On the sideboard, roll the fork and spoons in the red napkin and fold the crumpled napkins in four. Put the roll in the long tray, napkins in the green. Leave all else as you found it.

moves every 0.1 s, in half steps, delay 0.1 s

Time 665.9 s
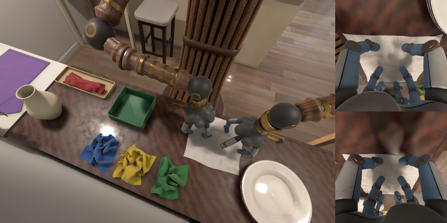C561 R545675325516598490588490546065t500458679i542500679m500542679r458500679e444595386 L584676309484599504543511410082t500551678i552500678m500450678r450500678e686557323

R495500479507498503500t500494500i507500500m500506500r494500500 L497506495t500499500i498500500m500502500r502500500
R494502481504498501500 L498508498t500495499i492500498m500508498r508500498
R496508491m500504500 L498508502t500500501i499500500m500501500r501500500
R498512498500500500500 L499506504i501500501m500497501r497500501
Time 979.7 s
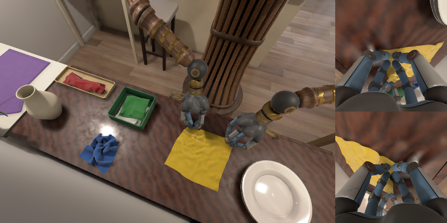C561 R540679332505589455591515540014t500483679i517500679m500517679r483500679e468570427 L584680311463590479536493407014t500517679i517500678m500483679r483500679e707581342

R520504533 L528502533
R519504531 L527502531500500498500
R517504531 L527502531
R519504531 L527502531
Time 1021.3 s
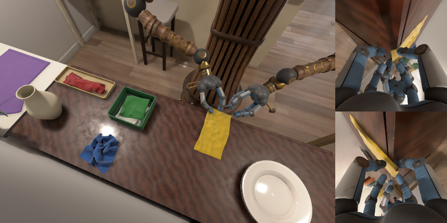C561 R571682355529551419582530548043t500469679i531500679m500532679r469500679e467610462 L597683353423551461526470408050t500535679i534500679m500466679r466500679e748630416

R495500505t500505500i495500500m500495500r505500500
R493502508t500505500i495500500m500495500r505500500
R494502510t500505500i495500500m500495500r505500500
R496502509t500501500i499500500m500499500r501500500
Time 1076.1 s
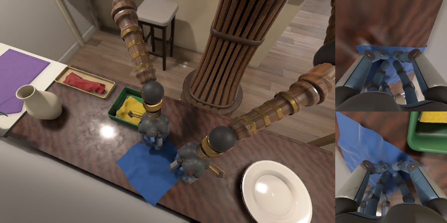C561 R493680308499593463591516538020t500480679i519498678m500520678r481500679e469566424 L520679278459589480522489403021t500520679i519500679m500480679r480500679e633581344

R529504500i510504504 L531498503502498500500
R533504499500500498500i510505504 L536500504
R534504498i510506504 L538500506i505501501
R535504500500498498500i509507504 L538500504502498500500
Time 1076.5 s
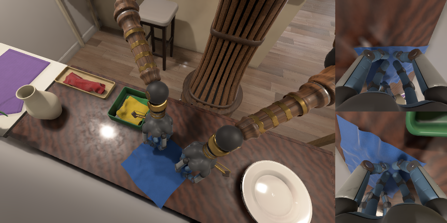C561 R497679307499593463591516538020t500480679i520497679m500520678r481500679e470566423 L526679278460589480524489404021t500520679i519499679m500480679r480500679e641579341

R537504500e513508485 L538500504e525494492
R534504498498500498500i509507503e511506487 L536500506
R535504500e511510487 L536498504500498498500
R537506502500500498500e515510482 L536498506i505500503
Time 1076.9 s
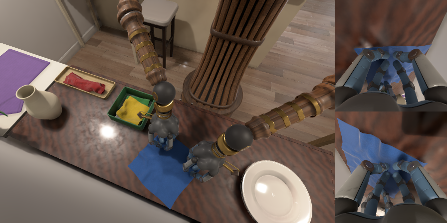C561 R504679307500593462591516539020t500480679i520500679m500520678r481500679e471566421 L534679279460589480525490404021t500520679i520500678m500480679r480500679e649577338

R535504502 L537500508502498500500
R533504503500498498500i509504504 L537500508
R536504504 L535500511502498500500
R536504506500500498500 L535500511i505499503
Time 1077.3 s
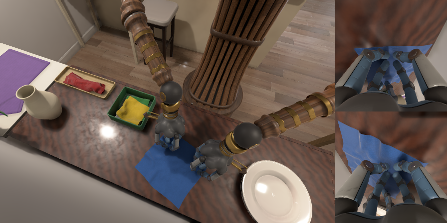C561 R510679307501592462591515539020t500480679i521501679m500520678r481500679e473566419 L541679280461590479527490404021t500520679i520500678m500480679r480500679e657575336

R534504507500500498500i508503504 L533500511502498500500
R534504507 L534500513
R534504507500498498500i508502504 L535500517502498500500
R535504509 L535502517
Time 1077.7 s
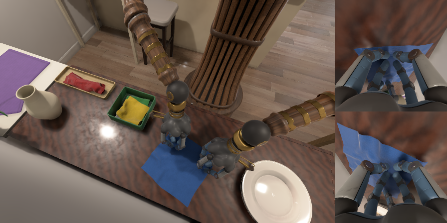C561 R517679307502592462591514539020t500480679i520501679m500520678r481500679e474566418 L549679283462590480528490405021t500520679i520500679m500480679r480500679e665574335

R533504509500500498500 L534502515502498500500e520494498
R533504511 L532500515i506499503e522494499
R533504511500500498500i508502504 L532500515500498500500e527498500
R533504511 L533502517502498500500i506500502
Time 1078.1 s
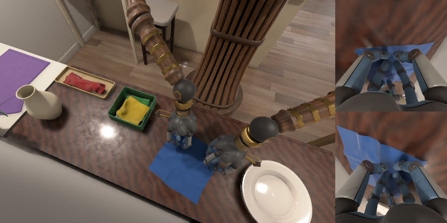C561 R524679309503592462591514539020t500480679i520500679m500520678r481500679e475567417 L557679286462590480530491405021t500520679i519500679m500480679r480500679e672571335

R533504511500498498500 L533502517i507500502
R531504511e507508494 L531502518502498500500
R532504513500500498500e508508492 L533500517
R532504515499500496500i507503504e507510494 L533500519502498498500
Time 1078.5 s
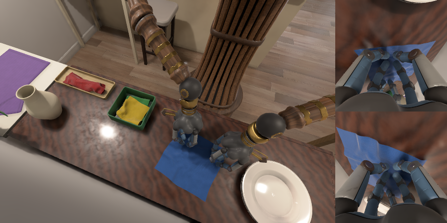C561 R530679311504592461591513540020t500480679i520500679m500520678r481500679e476567416 L564679289462590480531492405021t500520679i519500678m500480679r480500679e679570335

R530504516e507512494 L533502519
R529504518e507512494 L529502520500498500500i506499503
R531506520e505512497 L529500520500498500500
R529504520500498498500e503508497 L528500523502498500500
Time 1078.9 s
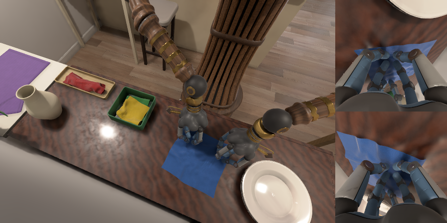C561 R536679313505592461591512540020t500480679i519500679m500520678r481500679e476568416 L570679293463591480533492406021t500520679i520500678m500480679r480500679e686568335

R528504523 L528502523
R526504523 L526502525502498500500
R526504523500500498500i509503503 L525502527
R524504525 L523502528
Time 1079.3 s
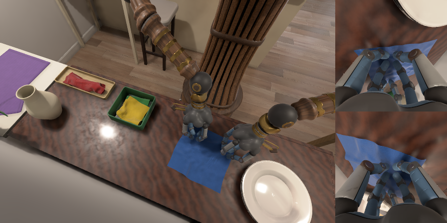C561 R542679318506592460591511541020t500480679i519500679m500520678r481500679e476568416 L577679298464591480534493406021t500520679i520500679m500480679r480500679e693568336

R522504526i510504503 L523502528
R520502526i510503504 L523502528502498500500e515496503
R520502526 L523502530
R518504527500500498500 L523502530i507499504
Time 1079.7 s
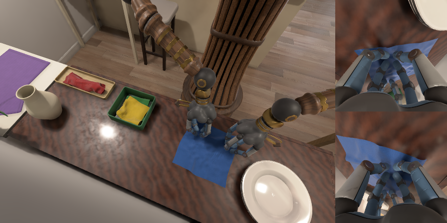C561 R547679323507591460591511540020t500480679i520501679m500520678r481500679e475570417 L582679304464591480535493407021t500520679i520500679m500480679r480500679e698567337

R519504529 L521502530500498498500
R519504529i509502504 L519502531
R519504529 L517502531
R517504529i509501504e498502502 L518502533502500500500i508499503
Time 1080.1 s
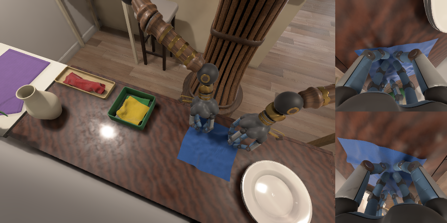C561 R550679328507591460591510540020t500480679i520501679m500520678r481500679e474571419 L587679310465591479536493407021t500520679i519500679m500480679r480500679e703567338

R515504531 L518502533
R513504532 L518504533i508499503
R513504532 L516504533
R513504532 L516502533
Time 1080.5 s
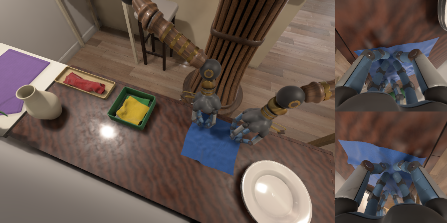C561 R553679334507591460591510540020t500480679i520500679m500520678r481500679e473572420 L591679317465591480536494407021t500520679i519500679m500480679r480500679e708568340

R513504530 L514502536
R513504530500498500500 L514502534
R512504528i509501504 L513502532i509499503
R512504526 L511502530
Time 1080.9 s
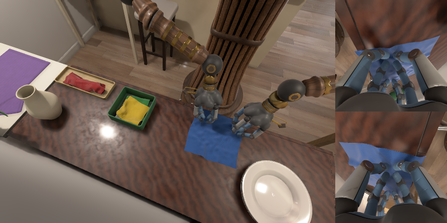C561 R556679340508591460591511541020t500480679i520500679m500520678r481500679e472573422 L594679324465591480536493407021t500520679i520500679m500480679r480500679e713569342

R509504521 L510502526
R508504517 L509502521
R505504513 L505502515
R502504510 L502504510
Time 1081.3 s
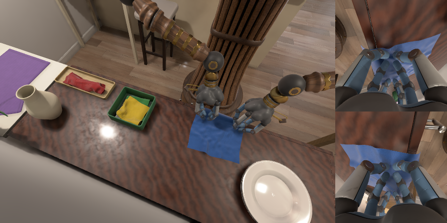C561 R558679344508591460591511541020t500480679i520499679m500520678r481500679e471574423 L597679329465591480536494407021t500520679i521500679m500480679r480500679e716570343

R502504508 L501504506500498500500i507498504
Ri510502504
Ri510503504
hold
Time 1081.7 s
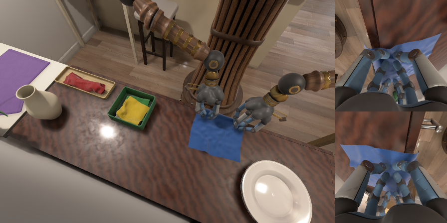C561 R559679345508591460591510541020t500480679i519500679m500520678r481500679e471575423 L597679330465591480537494407021t500520679i519501679m500480679r480500679e716571344

hold
L498502500
L497502497i509497504
L494502493e486494493
L493504489
L493504489
